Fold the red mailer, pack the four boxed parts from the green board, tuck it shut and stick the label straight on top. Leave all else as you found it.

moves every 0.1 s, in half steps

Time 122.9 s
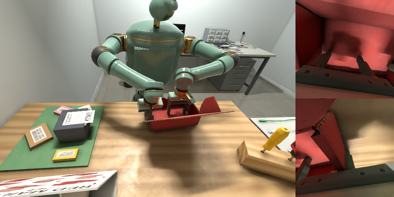C536 R505622381492594534402500479009e450554399 L544623388499600498401498484079e609557420

R490536535518502503500 L493524525505504497500 B512498505
R488536536 L490526526505504497500 B513497506
R488536534520502504500 L491526524 B512497506
R489536532520502504500 L492526523503504497500 B511498505
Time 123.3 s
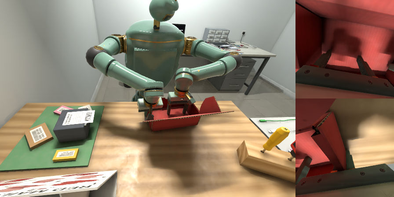C536 R505622381492594534402500479009e447553393 L544623388499600498401499484079e611557416

R492536529520502504500 L495526519 B509498504
R493536523 L496526513505504497500 B506498503
B503499502
hold
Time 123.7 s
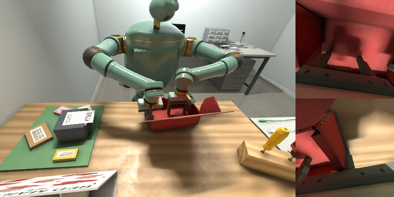C536 R505622381492594534402500479009e446552390 L544623388499600499401499484079e611557414

hold
R497534510520500504513 L499528502
R495534509520500504517 L499530502
R495524511524500505500 L499534502
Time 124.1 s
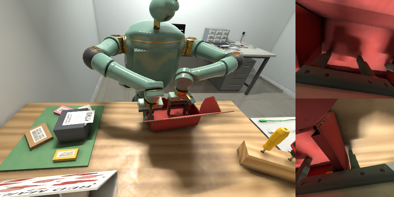C536 R506622381493594534402500479026e446552390 L544623388499600499401498484079e611557414

R495514511527500506504 L499536502
R495506511527498506500 L501538502
R495494505 L501542502
R496456493502498501500
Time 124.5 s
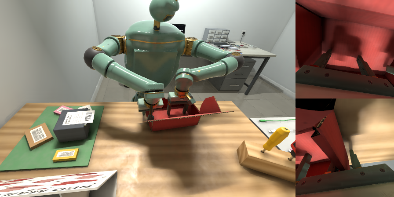C536 R505620382491591542402501478030e447552390 L544623388499600499401498484079e611557414

R501504496500500500519 L501502496500500500500
hold
L499504496
hold
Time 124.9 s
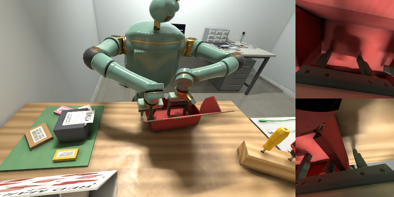C536 R505620381492591540402501478049e447552390 L544622387498600499401498484080e611556414

hold
R501462498488500497518 L500504500
R498420491474498495506 L500506500
R488408484469492493500
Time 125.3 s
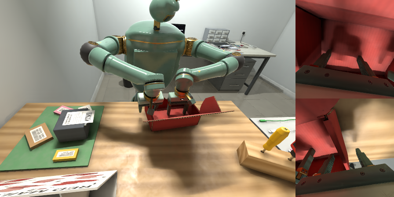C536 R505611380493595532403501477067e443545391 L544622387498600499401498484080e611556414

R472418473469482491497 L500508500
R446438462470470487500 L499510502
R431458451474460488508
R445474437482454491500 L499512502
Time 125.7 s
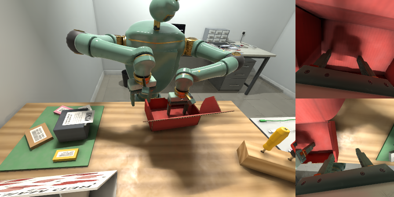C536 R495596372498600508410502457074e429538396 L544622387498600499401498484080e611556414

R477484421491454493509 L500514500
R512498414501460496500
R540510411506464500507
R550514412508466500500
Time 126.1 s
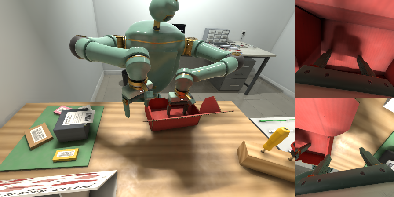C536 R495595354499600507428504431090e437543392 L544622387498600499401498484080e611556414

R550512421508470500500
R533510451506482500500
R513508483
hold
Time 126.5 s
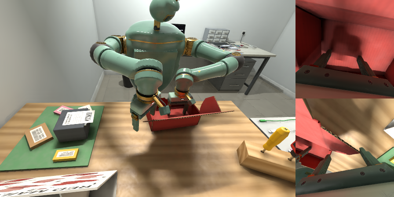C536 R501596343497599513438508422090e454547390 L544623387498600499401498484080e611556414

hold
R502502499
hold
hold
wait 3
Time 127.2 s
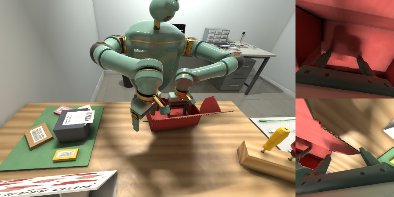C536 R502596343498599512438508422090e454547390 L544623387498600499401498484080e611556414

R502502501
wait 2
R500500500
hold
R502500499
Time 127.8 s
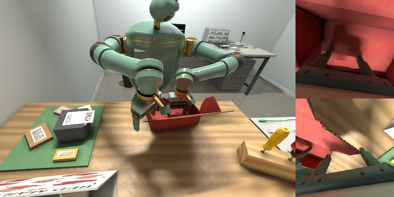C536 R502596344498599512438508422090e454547390 L544623387498600499401498484080e611556414

R516496502498502499500 L500516500
R533492507498504501493
R529482515498506501500 L499518502
R515474521499508502484
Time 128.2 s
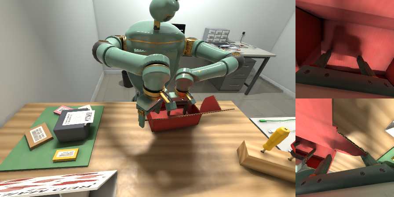C536 R506593345497599510435505424073e457545390 L544622387498600499401498483080e611556414

R513468529500510500500 L499518502
R519468535502514501490
R525468530501518502500
R532476526501522502500
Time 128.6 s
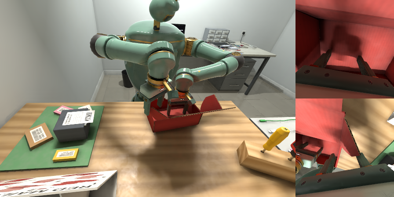C536 R511586352497599510426505433060e456539391 L544623387498600499401498483080e611556414

R537482523500524500500
R541490524501524498500
R543498523500520492500
R545508519498516485500
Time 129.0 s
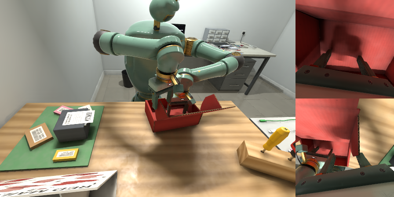C536 R520585357503599510416508447060e459536392 L544623387498600499401498483080e611556414

R542516506499510481500
R541520493499504481500
R530516490499502487500
R509506496
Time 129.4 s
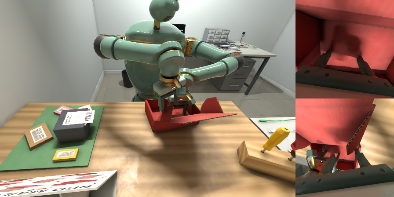C536 R527588356514599508415516450060e459540391 L544623387498600499401498483080e611556414

R488492507502496507500
R473482515501492517500
R465474519502490521500
R462470518503488520500
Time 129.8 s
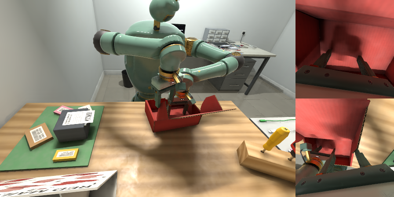C536 R521583360502599510416507445060e459536392 L544623387498600499401498483080e611556414

R464462517501484513500
R461458512499478502500
R448472485492462483500
R436492455485446465500
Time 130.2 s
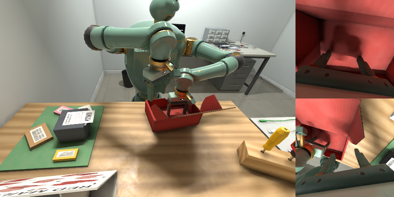C536 R511577359506600506432508427060e450533393 L544623387498600499401498483080e611556414

R429502442482438455500
R433504442480438453504
R450516440486444446500
R469530439494452440506
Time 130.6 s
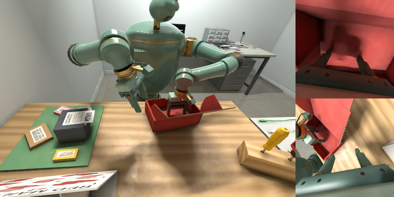C536 R498579346542591505476517404070e430550393 L544623387498600499401498483080e611556414

R490542441503460438500
R503546445509468440500
R510538459509478455500
R507520481504490478500
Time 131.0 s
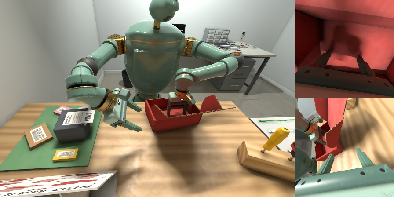C536 R498588336570569522505525403070e435564392 L544623387498600499401498483080e611556414

hold
hold
hold
hold
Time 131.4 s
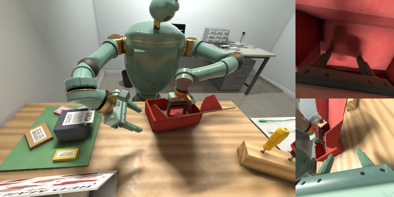C536 R498588336570568521505525403070e436565392 L544623387498600499401498483080e611556414

R524500503500498500500
R550500506500496500500
R560500509500494500500
R554498513500496500495
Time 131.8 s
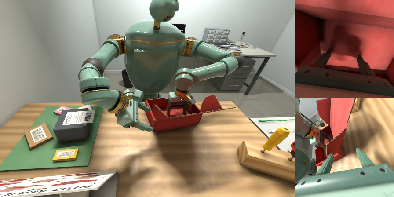C536 R508588338569568524509525404068e442564390 L544623387498600499401498483080e611556414

R551496519
R551494525500500500487
R551496525
R548502520500500500481
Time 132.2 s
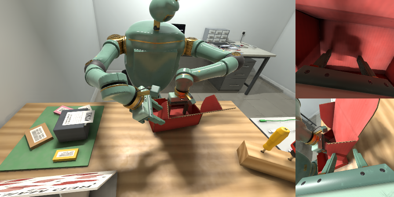C536 R519587343569569523508525403039e445566390 L544622387498600499401498483080e611556414

R542508512
R540514507502498499479
R533522501
R526526497
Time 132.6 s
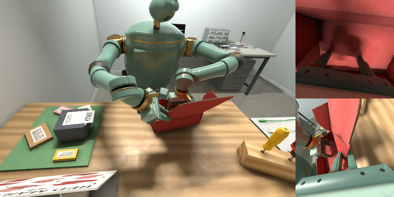C536 R524589343569568524509526404018e449567390 L544622387499600499401498483080e611556414

R519522499
hold
hold
R503504503498496501519
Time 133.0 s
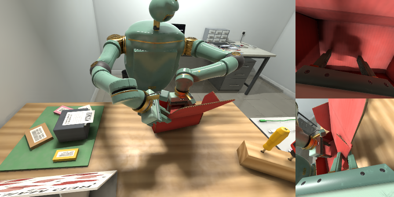C536 R525589343569568525509527404018e451567390 L544623387499600499401498483080e611556414

R488494499498494501531
R465488492
R445484489498498499500e466486501 L501512502
R439486489 L501488502
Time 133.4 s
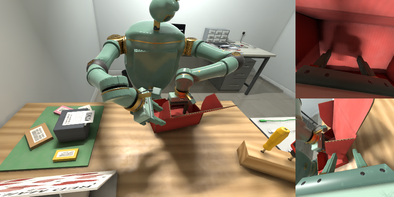C536 R517587342568568526512525404049e447565390 L544622387498600499401498483080e611556414

R443484488496498501507 L501456504500500500478
R461456476475494507500 L509412511500490500500
R482426462454488516508 L523390521502480499475
R494414455444486522500 L551406531502482499500
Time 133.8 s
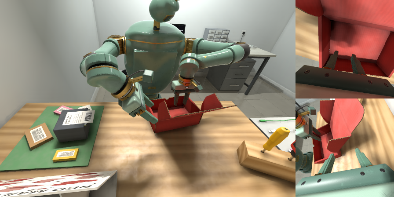C536 R509576335561578514517504401064e445557390 L548604390499600499403499475041e614544417

R500416454442486523510 L575438536502488499492
R519424462445488526500 L574484531
R543436475449492527509 L558524523502498499497
R568464494462498525500 L532550511
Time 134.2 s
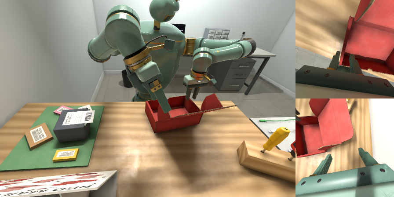C536 R515560328545588485527471408083e453544390 L562603395499600500404500471030e626541427

R586490512475504522508 L511560505501500498494e509544498
R593506522484508520500 L501566502
R594510527486508519508 L501562502
R592512528489508518500 L501538502
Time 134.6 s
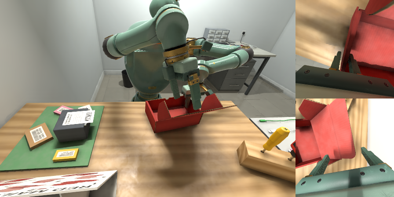C536 R535562332530591473528464411099e467540392 L563617396500600501404500471024e627550426

R586510527489506516500 L499512502500500500483
R553506517493504509500
hold
hold
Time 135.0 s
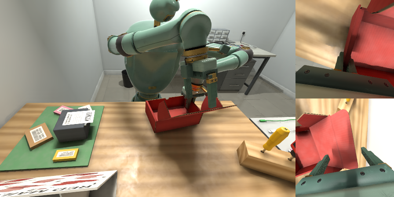C536 R545563335524592469527462411099e480538396 L562617396500600500404500471009e627551426

L500500500500500500497
L502502501
L499504502500500500497
L499504502501500498497
L499504502501500498497
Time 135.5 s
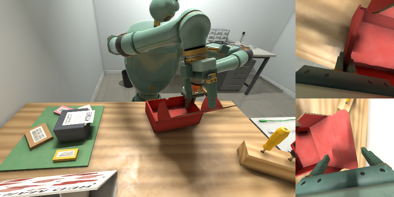C536 R545563335525592469527462411099e479538396 L563617396500600500404500471009e627552426

hold
L499504502501500498497
R499498502 L499504502501500498497
hold
hold
L499504502501500498497
L499504502501500498497
L499504502501500498497
L499504502501500498497
R499498502 L499504502501500498497
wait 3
R502522494
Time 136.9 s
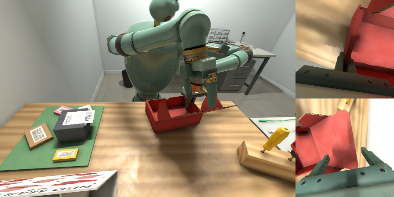C536 R545563335525592469527462412099e479538396 L563617396500600500404500471009e627552426

R505542491500500500488e500516494
R502532499
R497506512500500500480
R491484524
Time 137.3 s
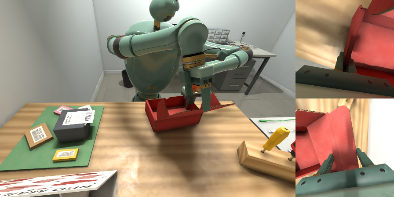C536 R544567335525591467527461412070e477540395 L562617396500600500404500471009e627552426

R493482540501500502477
R491484539
R493494533506498502477
R493498523506498502500
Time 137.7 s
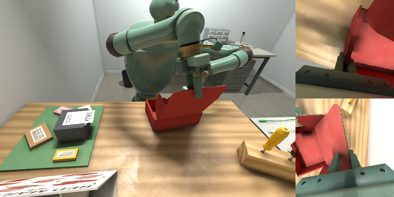C536 R543562342525591468526462412029e471538394 L562617396500600500404500472009e627552426

R495512519505498504490
R495516517501498502490
R495524517498500499490
R499528502485500496490
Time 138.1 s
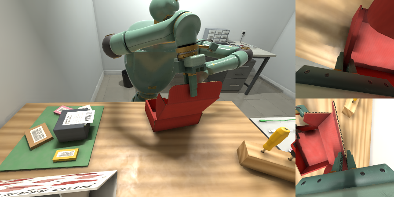C536 R542565346525591466526460412013e467539393 L562617396500600500404500472009e627552426

R505528481471498492493
R508532473465500490500
R506530473464500488500
R503522482472500490500
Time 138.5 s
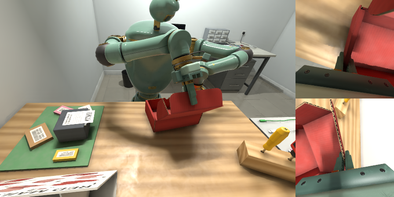C536 R543571341531578446523438425005e460547390 L562617396500600500404500471009e627552426

R500510492487500496503
hold
hold
R500500500 L500500500500500500500
hold
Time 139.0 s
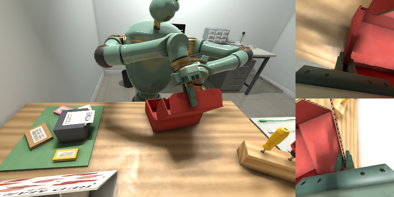C536 R543571340532576443522436427008e458549390 L562617396499600500404499471009e627552426

hold
hold
hold
R502526484473502492497
R506548471449502483500 L500500500500500500497
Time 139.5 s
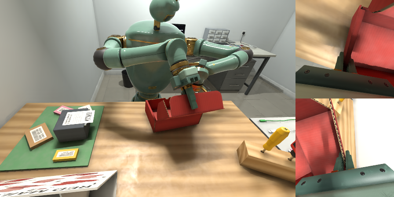C536 R544575338534566433519426436003e457551390 L562617396499600500404499472009e627552426

R507550475449500483500
R504540485458500488506
R503536490462500489500
R503536490464500488500
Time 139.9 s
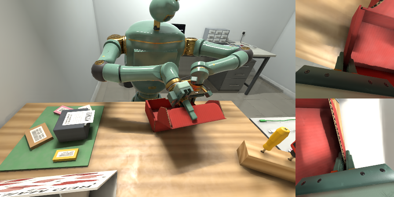C536 R545583334539538416511408463008e452566390 L562617396499600500404499472009e628552427

R503534490464500488500
R502532494465498490500 L499500502501498498497
R500520500479498494497
R496502505494500498513 L500500500
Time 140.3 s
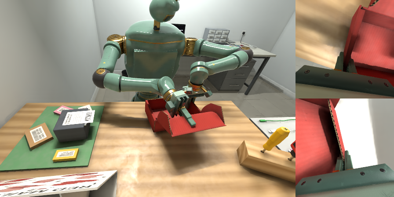C536 R546588333542520411506402481003e451576392 L562617396499600500404499472009e628552426

R493472519510500503500
R490444535523500507527e493450490
R487432546528500510500e494438490
R485434552530500511508e496440493
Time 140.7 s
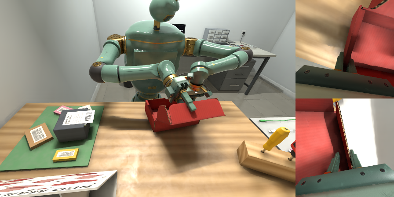C536 R543577341540536416511407465039e449568390 L562617396499600500404499471009e627552426

R482438557529500508500e497442495
R480440563527500508506 L499500502500500500500
R479442567523500508500
R480444569521500508504
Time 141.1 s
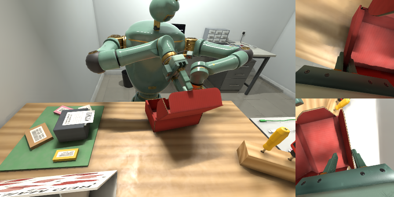C536 R539564354538553424516416449050e449555389 L562617396499600500404499471009e628552427

R480444569519500505500
R480448563515500504500
R487468538 L500500500501500498497
R496488513503502503500 L500500500501500498497
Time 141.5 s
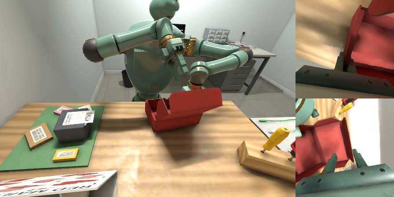C536 R536556365536560429518421442049e448544391 L562617396499600500404500471009e627552426

L500500500500500500500
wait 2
L500500500500500500497
L499500502500500500497
L499500502501500498497
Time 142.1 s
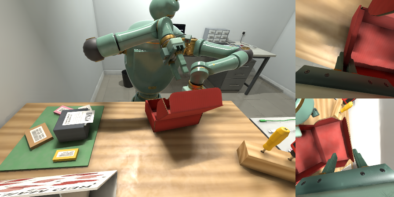C536 R536556365535561429518421441049e448543391 L562617396499600500404499472009e628552427

L500500500501500498497
hold
R497498503 L501500502500500500521
R481494515
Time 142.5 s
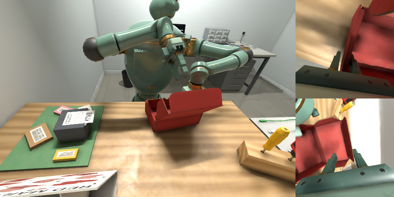C536 R535556365535561429518421441049e448543391 L563617396499600500404499472030e628552427

R463490529 L500492500
R453488534 L498460499
R446488530502500499506 L498430501
R418492510514508496500 L499416502
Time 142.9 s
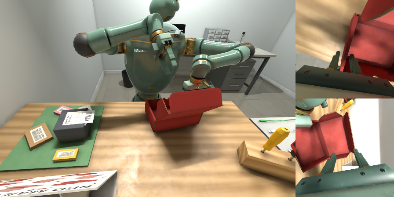C536 R524553372536562430517422440055e439539393 L563607396499600500404499472030e628547427

R387500489527516493506 L503416505500502500512
R373502478533520493500 L528428527497520497500
R371504478533522493505 L557442549491540493517
R375510479533524495500 L570448560490548493500
